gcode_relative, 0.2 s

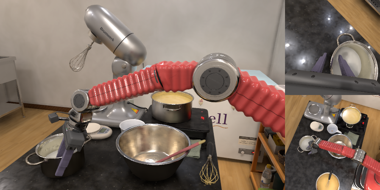R 868 -33 848, 40 17 -90, 61 -78 13, 50. Camera 425 500 1335, 23 -92 -33, -97 -24 0

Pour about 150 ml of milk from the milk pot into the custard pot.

G91 G1 X0.0 Y0.0 Z0.0 A0.0 B0.0 C0.0 S10.2
